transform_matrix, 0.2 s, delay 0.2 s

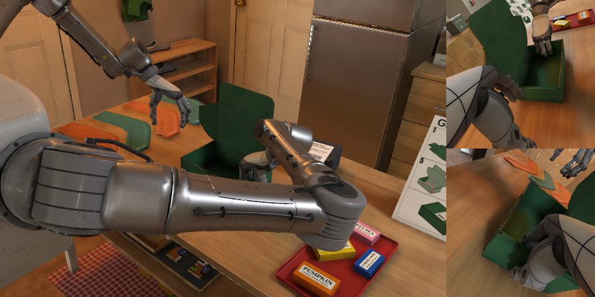R 651 -118 31, 0 0 -100, 5 100 0, 5, tips 16 37 134, 25 57 135, 7 59 135, -11 59 132. L 639 208 144, -14 -10 -98, -58 82 0, 75, tips 11 -5 134, 25 -96 136, 6 -97 135, -12 -98 132. Base. Camera -106 -634 700, 67 55 -50, 65 -76 3
right matrix: -0.999 0.048 0.000 0.651 0.048 0.999 -0.004 -0.118 0.000 -0.004 -1.000 0.031; gripper: 0.005; thumb: 0.016 0.037 0.134; index: 0.025 0.057 0.135; middle: 0.007 0.059 0.135; ring: -0.011 0.059 0.132
left matrix: -0.805 -0.576 -0.142 0.639 -0.567 0.817 -0.104 0.208 0.176 -0.003 -0.984 0.144; gripper: 0.075; thumb: 0.011 -0.005 0.134; index: 0.025 -0.096 0.136; middle: 0.006 -0.097 0.135; ring: -0.012 -0.098 0.132
base: 0.000 0.000 0.000

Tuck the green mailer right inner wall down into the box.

right matrix: -0.999 0.048 0.001 0.651 0.048 0.999 -0.005 -0.118 -0.001 -0.005 -1.000 0.031; gripper: 0.010; thumb: 0.016 0.033 0.134; index: 0.025 0.061 0.136; middle: 0.007 0.063 0.135; ring: -0.011 0.063 0.132
left matrix: -0.804 -0.577 -0.143 0.639 -0.567 0.817 -0.104 0.208 0.177 -0.003 -0.984 0.145; middle: 0.006 -0.096 0.135
